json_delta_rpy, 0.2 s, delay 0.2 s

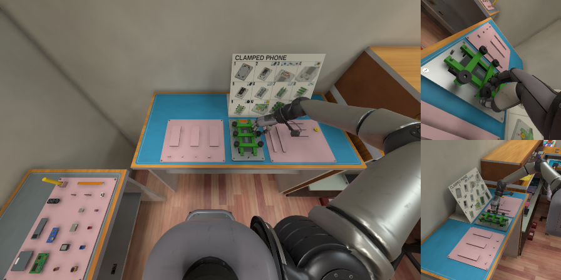R 487 -229 55, 0 0 -100, 18 98 0, 20, tips 10 22 104, 20 55 105, 6 55 105, -9 36 47. Base. Head 0 59. Camera 119 -2 602, 51 0 -86, 0 -100 0

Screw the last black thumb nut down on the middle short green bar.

{"arm": {"position": {"x": 1.7, "y": 2.9, "z": 8.7}, "rotation": {"roll": 0.1, "pitch": 0.0, "yaw": 5.0}, "grip": 0.36, "thumb": {"thumb_x": -0.1, "thumb_y": -1.1, "thumb_z": 0.1}, "index": {"index_x": 0.0, "index_y": 1.3, "index_z": 0.0}, "middle": {"middle_x": 0.0, "middle_y": 1.1, "middle_z": 0.0}}}
